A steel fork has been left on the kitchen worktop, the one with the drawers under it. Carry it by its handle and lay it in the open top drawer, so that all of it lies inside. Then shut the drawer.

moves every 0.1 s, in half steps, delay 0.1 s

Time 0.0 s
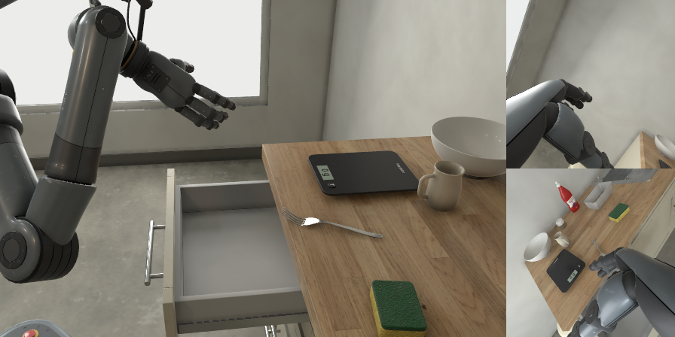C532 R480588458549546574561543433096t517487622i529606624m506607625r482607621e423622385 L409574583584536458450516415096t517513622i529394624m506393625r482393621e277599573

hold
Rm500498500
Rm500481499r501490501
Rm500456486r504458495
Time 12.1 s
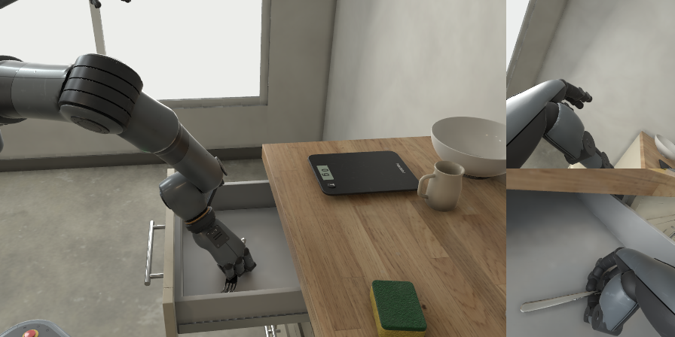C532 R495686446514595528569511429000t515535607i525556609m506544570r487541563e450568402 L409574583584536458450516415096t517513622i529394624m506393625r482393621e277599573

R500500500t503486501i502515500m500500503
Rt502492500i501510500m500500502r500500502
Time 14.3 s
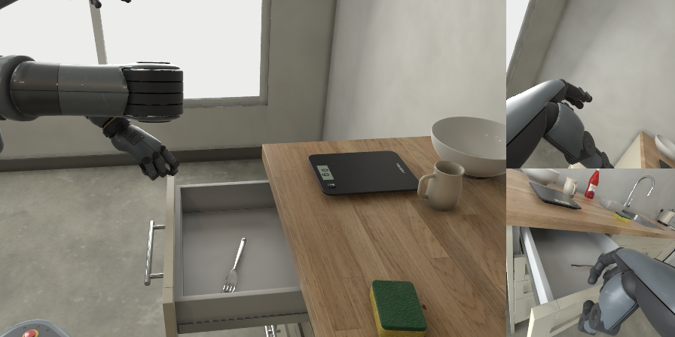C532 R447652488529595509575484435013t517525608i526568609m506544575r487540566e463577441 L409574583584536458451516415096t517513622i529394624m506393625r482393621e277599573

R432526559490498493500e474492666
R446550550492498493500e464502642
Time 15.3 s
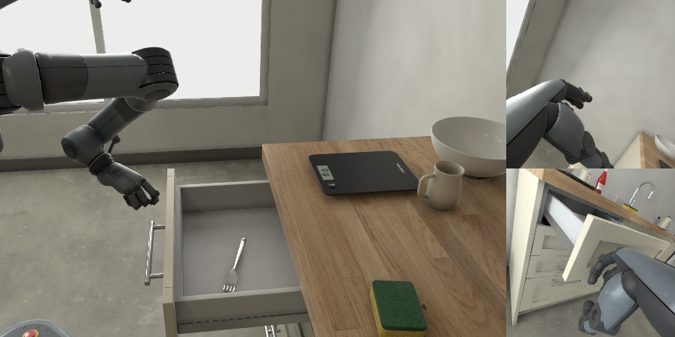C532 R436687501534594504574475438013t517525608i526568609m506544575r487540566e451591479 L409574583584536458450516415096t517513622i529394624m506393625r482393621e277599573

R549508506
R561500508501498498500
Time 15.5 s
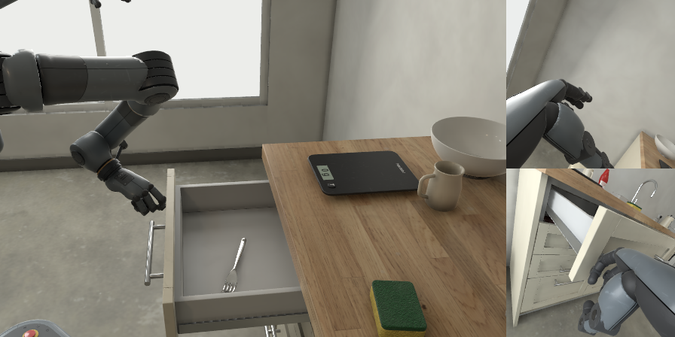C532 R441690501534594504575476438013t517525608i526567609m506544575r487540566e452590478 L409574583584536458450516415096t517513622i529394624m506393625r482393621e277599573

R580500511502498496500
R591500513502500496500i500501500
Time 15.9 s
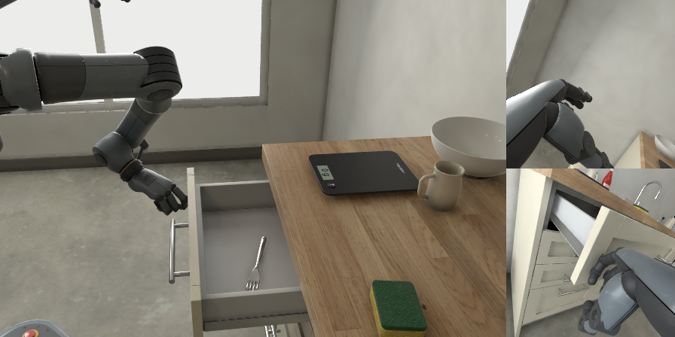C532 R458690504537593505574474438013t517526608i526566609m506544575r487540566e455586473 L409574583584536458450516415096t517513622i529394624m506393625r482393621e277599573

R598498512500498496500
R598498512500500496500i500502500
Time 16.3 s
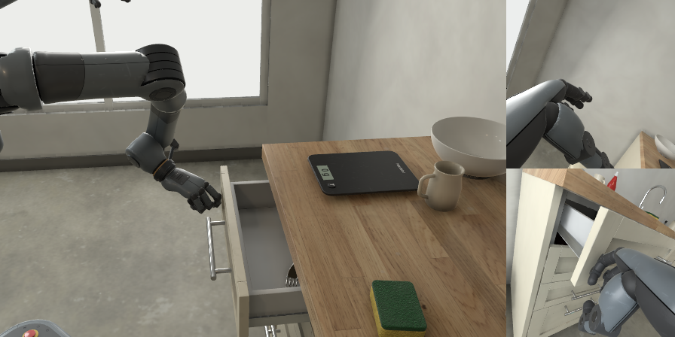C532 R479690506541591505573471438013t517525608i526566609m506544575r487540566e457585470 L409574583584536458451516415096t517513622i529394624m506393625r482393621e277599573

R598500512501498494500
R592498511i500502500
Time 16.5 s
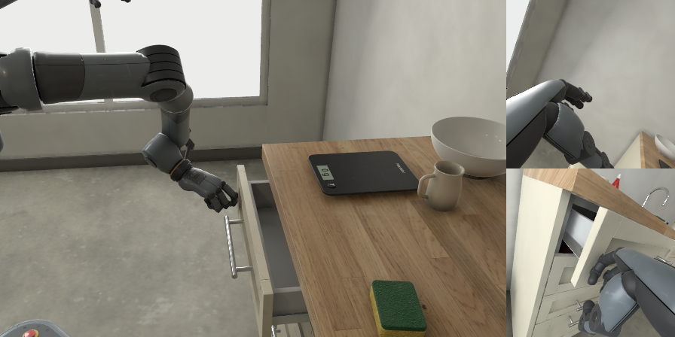C532 R490690508543590505572469438013t517525608i526567609m506544575r487540566e457586469 L409574583584536458450516415096t517513622i529394624m506393625r482393621e277599573

R583498511502500496500 L500500500
R566498508
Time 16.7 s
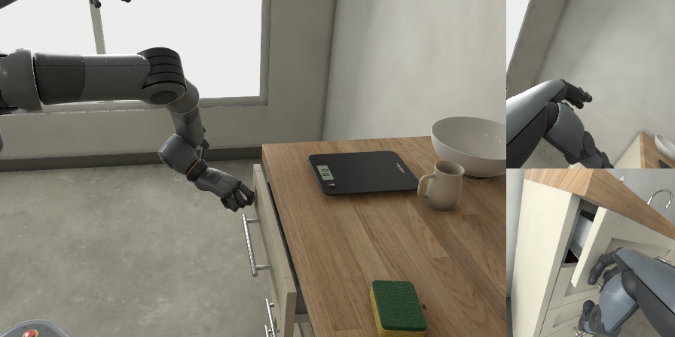C532 R500690509544590505572469438013t517525608i526567609m506544575r487540566e457587469 L409574583584536458450516415096t517513622i529394624m506393625r482393621e277599573

R546500507
R534500505500498500500
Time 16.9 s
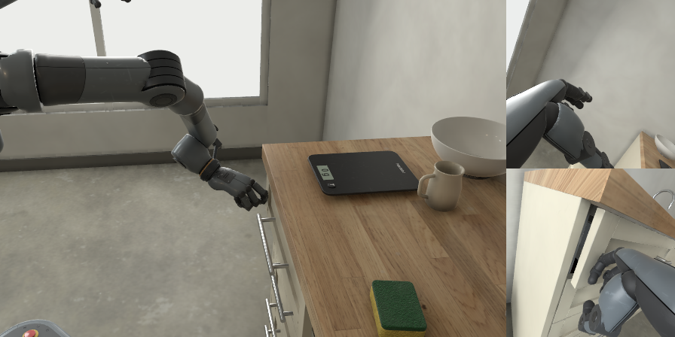C532 R506690510545589506571468437014t517525608i526568609m506544575r487540566e457588469 L409574583584536458450516415096t517513622i529394624m506393625r482393621e277599573

R529498504
R517500502i500499500
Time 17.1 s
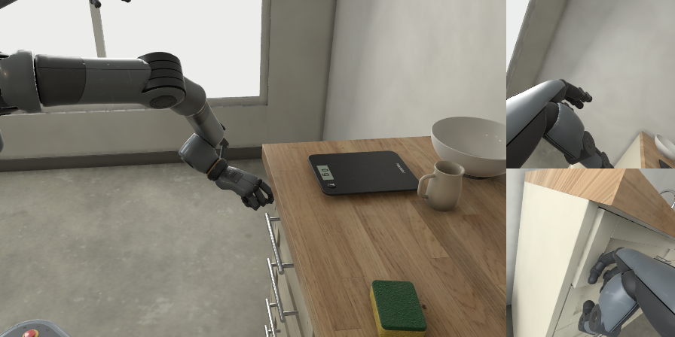C532 R510690510545589506572468438014t517525608i526568609m506544575r487540566e457589469 L409574583584536458450516415096t517513622i529394624m506393625r482393621e277599573

R504500500500500500500
Ri500499500
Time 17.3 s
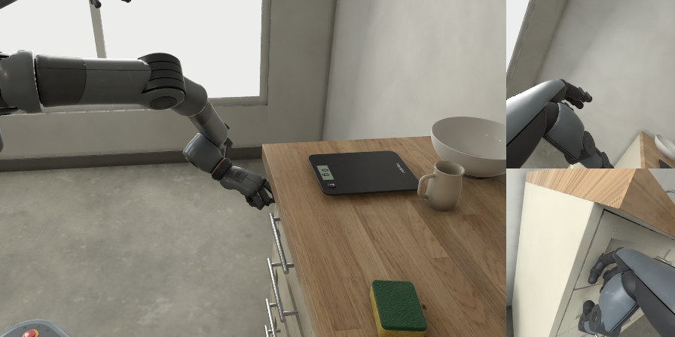C532 R511690511545589506571468438014t517525608i526568609m506544575r487540566e457589469 L409574583584536458450516415096t517513622i529394624m506393625r482393621e277599573

hold
R500502500
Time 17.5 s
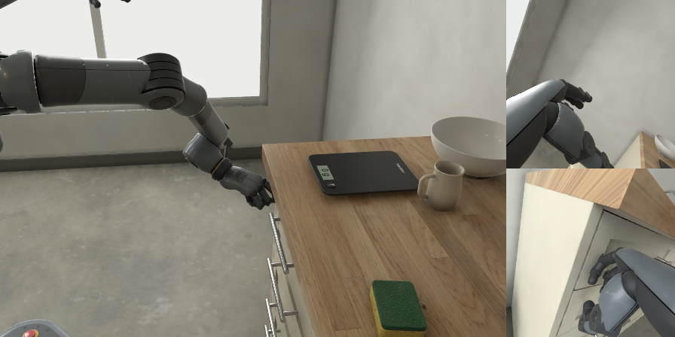C532 R511690511545589506571468438013t517525608i526567609m506544575r487540566e457589469 L409574583584536458450516415096t517513622i529394624m506393625r482393621e277599573

R483502498
R463500496t500498499i500503500
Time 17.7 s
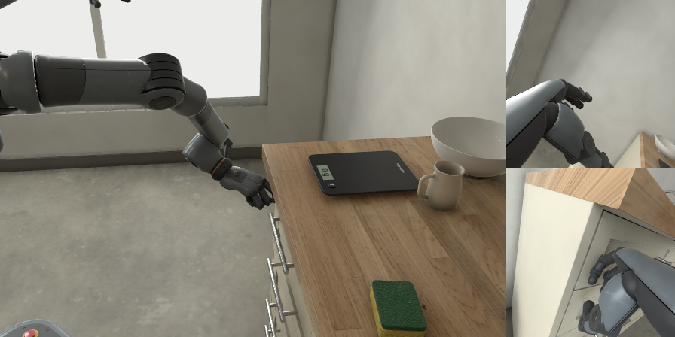C532 R510690510545589506571468438013t517525608i526567609m506544575r487540566e457589469 L409574583584536458450516415096t517513622i529394624m506393625r482393621e277599573

R445492493t500492501i501508500
R430482492t500487504i501513504
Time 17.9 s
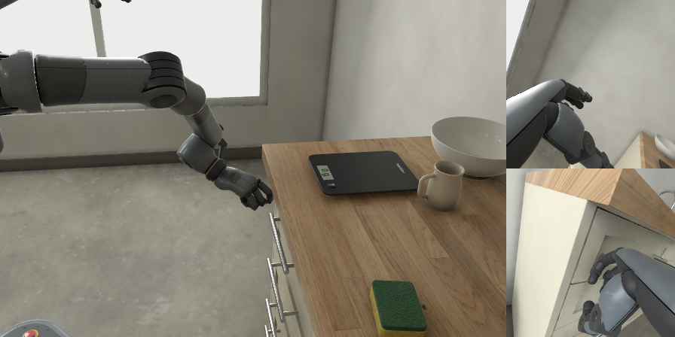C532 R504690510545589506572468438018t517523608i526570609m506544575r487540566e457587469 L409574583584536458450516415096t517513622i529394624m506393625r482393621e277599573

R426474490t500484510i501516511
R431472490t500485513i501513514
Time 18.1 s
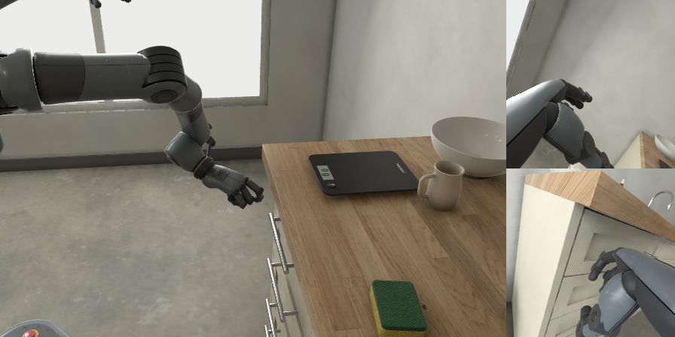C532 R496686509545589506572468438033t517513613i527581615m506544575r487540566e458584468 L409574583584536458450516415096t517513622i529394624m506393625r482393621e277599573

R445478493t500484511i501515511
R460484494t500484505i501516504
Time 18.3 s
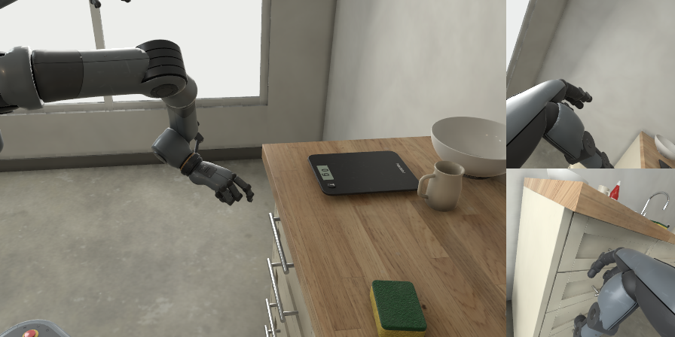C532 R489684508545589506572468438048t517502622i528591624m506544575r487540566e458581468 L409574583584536458450516415096t517513622i529394624m506393625r482393621e277599573

R479492498t500486500i501514500
hold
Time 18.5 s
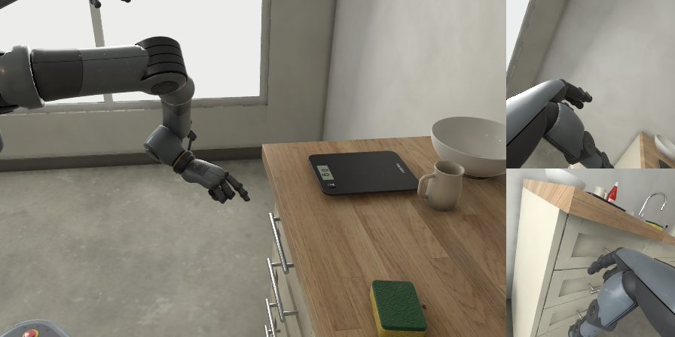C532 R487683507545589506572468438064t517492623i529602624m506544575r487540566e458580468 L409574583584536458450516415096t517513622i529394624m506393625r482393621e277599573

Rt500495498
Rt500497499
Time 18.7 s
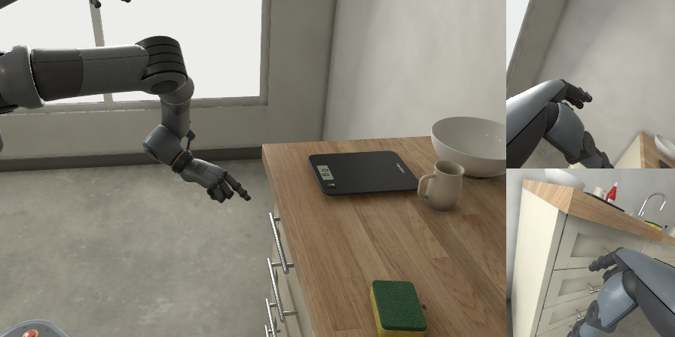C532 R487683507545589506572468438069t517489622i529605624m506544575r487540566e458581468 L409574583584536458450516415096t517513622i529394624m506393625r482393621e277599573

hold
hold
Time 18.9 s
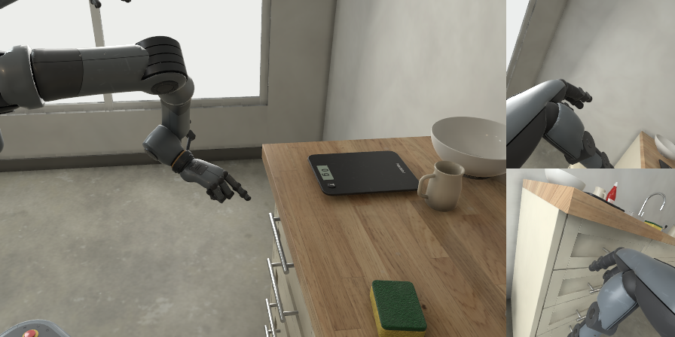C532 R487683507545589506572468438071t516487622i529605624m506544575r487540566e458581468 L409574583584536458450516415096t517513622i529394624m506393625r482393621e277599573

hold
hold
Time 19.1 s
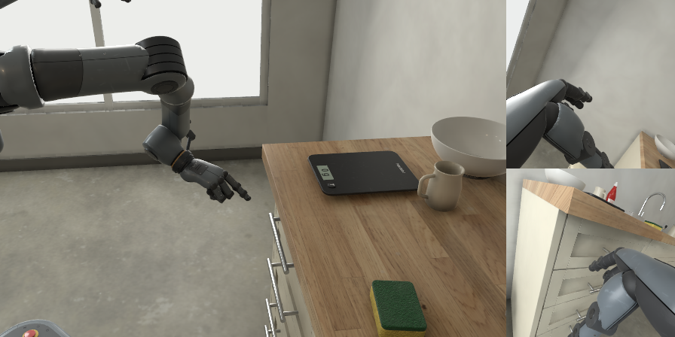C532 R487683507545589506572468438071t516487622i529605624m506544575r487540566e458581468 L409574583584536458450516415096t517513622i529394624m506393625r482393621e277599573

hold
hold
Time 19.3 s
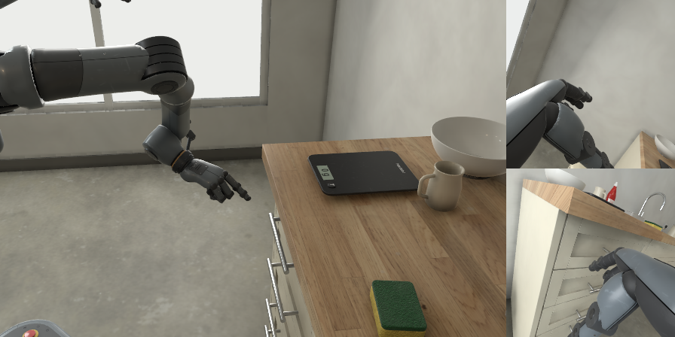C532 R487683507545589506572468438071t516487622i529605624m506544575r487540566e458581468 L409574583584536458450516415096t517513622i529394624m506393625r482393621e277599573

hold
hold
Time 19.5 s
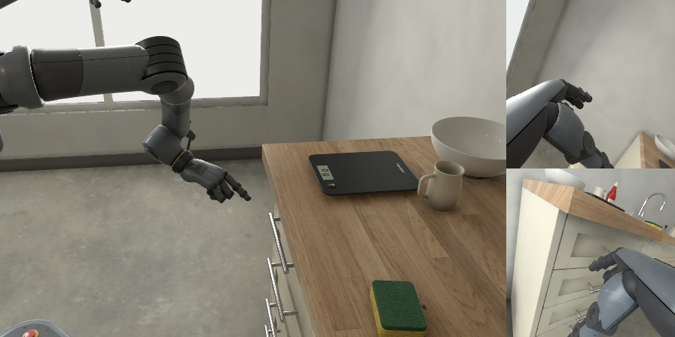C532 R487683507545589506572468438071t516487622i529605624m506544575r487540566e458581468 L409574583584536458450516415096t517513622i529394624m506393625r482393621e277599573

done
